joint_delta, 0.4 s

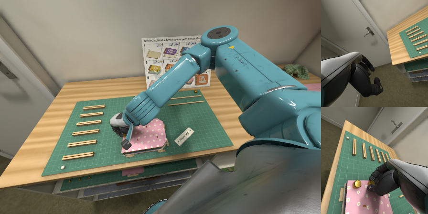R joints 109 36 -113 132 44 -65 87, 434 -74 57, -1 1 -100, 91 41 0, 11, tips 15 33 124, 24 59 125, 6 60 125. L joints 69 110 -24 125 105 -78 26, 362 417 307, 0 0 -100, -100 0 0, 13, tips 17 -27 107, 17 -67 108, 6 -44 74. Torso joints 237. Base. Head -37 47. Camera 161 -48 470, 55 -41 -73, -60 -80 0

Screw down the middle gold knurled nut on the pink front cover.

R465318557417644147972489t503515495i498492497m500493497 L499499503499501498501499t500500500i501500500m500500500 B500500500
